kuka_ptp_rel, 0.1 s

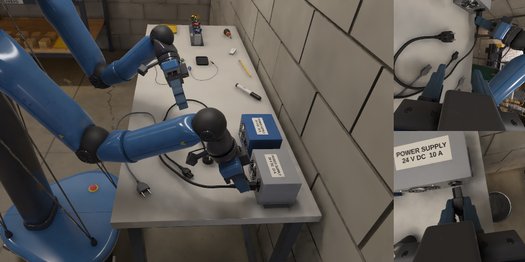R joints 16 32 88 7 -93 -14, 680 -354 60, 46 0 -89, 0 -100 0, 19. L joints -23 21 113 36 -92 38, 526 -114 153, 27 -75 -61, -13 -66 74, 50. Torso joints 578. Camera 504 -843 646, 8 77 -64, 100 -6 4

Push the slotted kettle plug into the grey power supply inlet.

R: PTP_REL {A1 -0.18, A2 0.57, A3 -0.88, A4 -0.27, A5 0.23, A6 0.06}
R: GRIP(0.0)
